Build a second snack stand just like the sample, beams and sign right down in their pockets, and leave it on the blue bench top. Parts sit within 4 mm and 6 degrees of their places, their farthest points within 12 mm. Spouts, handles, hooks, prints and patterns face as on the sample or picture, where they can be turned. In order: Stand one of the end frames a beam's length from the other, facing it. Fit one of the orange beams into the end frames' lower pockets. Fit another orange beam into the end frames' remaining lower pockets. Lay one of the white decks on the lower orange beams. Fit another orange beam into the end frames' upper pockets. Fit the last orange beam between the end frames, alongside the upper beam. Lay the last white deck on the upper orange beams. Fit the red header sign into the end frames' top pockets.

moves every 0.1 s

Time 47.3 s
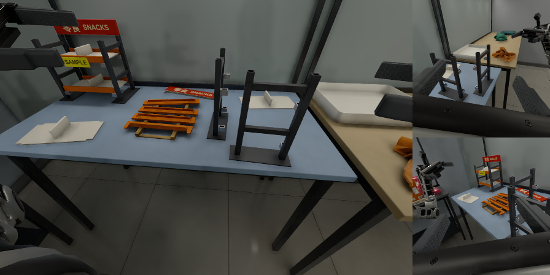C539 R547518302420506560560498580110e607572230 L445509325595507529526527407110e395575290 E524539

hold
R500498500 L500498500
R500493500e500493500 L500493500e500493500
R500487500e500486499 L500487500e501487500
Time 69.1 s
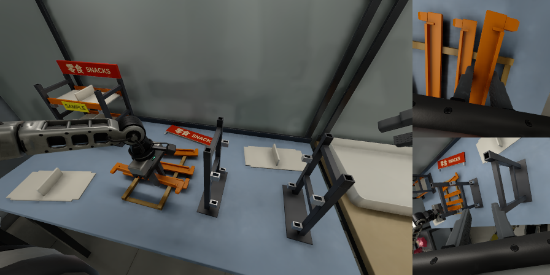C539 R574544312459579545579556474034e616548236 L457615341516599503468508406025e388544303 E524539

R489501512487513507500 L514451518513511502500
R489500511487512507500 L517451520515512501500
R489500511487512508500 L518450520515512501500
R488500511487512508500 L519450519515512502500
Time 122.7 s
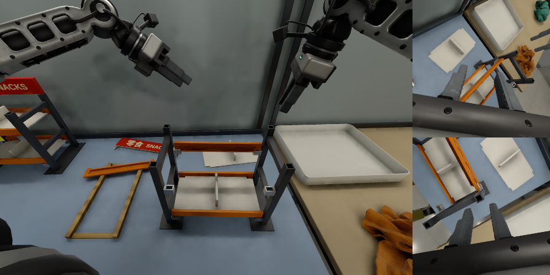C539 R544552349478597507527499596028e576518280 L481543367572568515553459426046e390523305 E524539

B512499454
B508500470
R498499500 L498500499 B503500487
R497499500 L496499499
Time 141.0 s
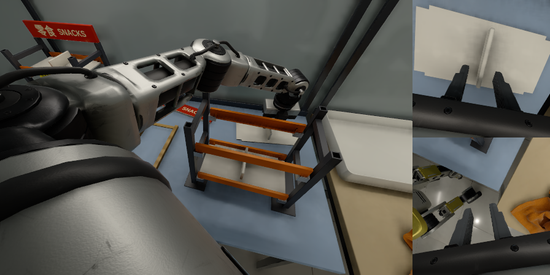C548 R576564263478597507590518540028e611526192 L560620372502599516599500490041e496541339 E545549

L500520503
L501518503
L501513502
L501507501
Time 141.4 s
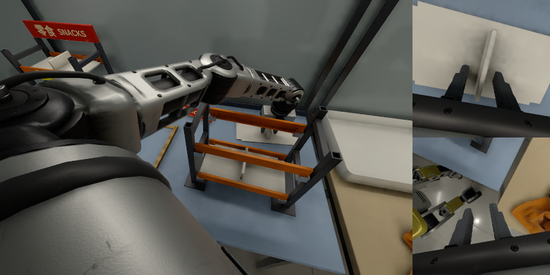C548 R576564263478597507590518540028e611526192 L560627373501599516599500490041e499547335 E545549

L500503501
L500501500
hold
L500500500500500500460
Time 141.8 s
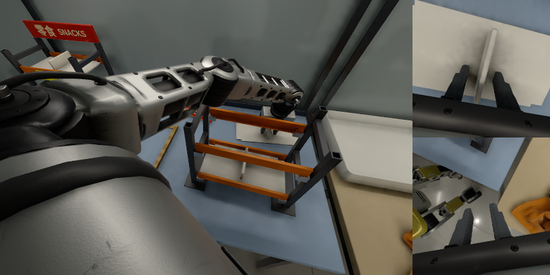C548 R576564263478597507590518540028e611526192 L560628373502599516599500490041e499547335 E545549

hold
hold
hold
L500499500
L500496500
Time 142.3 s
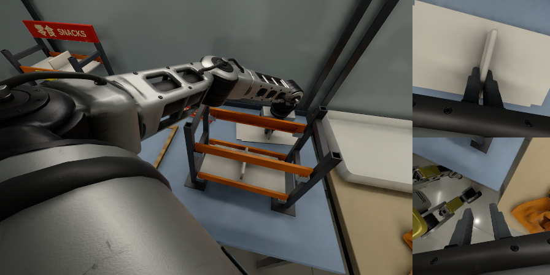C548 R576564263478597507590518540028e611526192 L560628373502599516599500490008e499547335 E545549

L500491500
L499481500500501499500
L498472500500501498500
L496461499499502495500
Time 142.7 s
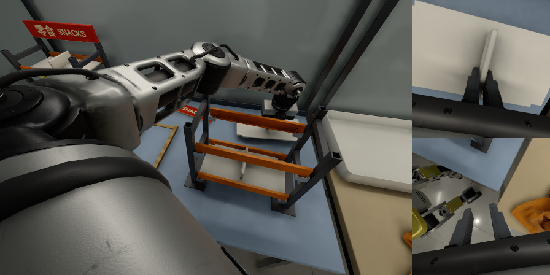C548 R576564263478597507590518540028e611526192 L560619373504599516599498488008e495542339 E545549

L493453497498503493500
L491447496498503493500
L490446495498504493500
L489445493498504493500
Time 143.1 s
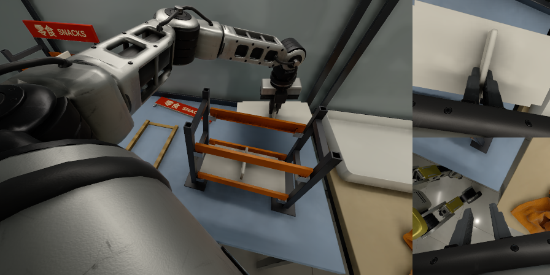C548 R576564263478597507590518540028e611526192 L556597371516598513598487483008e480530347 E545549

L487445491498504494500
L486446489498503496500e471473504
L485448486499503497500
L484451481500503498500
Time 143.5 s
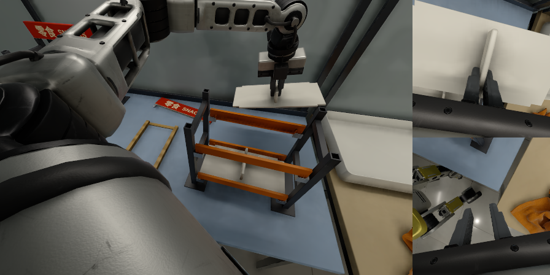C548 R576565263478597507590518540028e611526192 L549574366522597510596480479008e467520349 E545549

L482454476500503500500
L480459470500502502500
L478465464500502503500
L477473458501502504500
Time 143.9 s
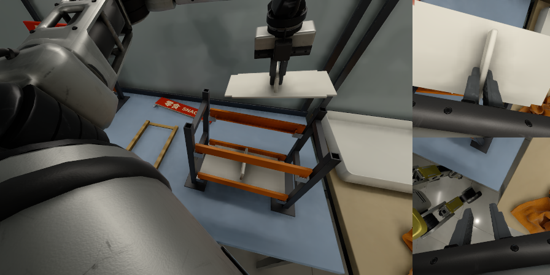C548 R576565263478597507590518540028e611526192 L540558352520597510595483475008e458512348 E545549

L476480455501502505500
L474487453502501507500e493486496
L474492452502501508500e498485496
L477497456502501508500e503486496
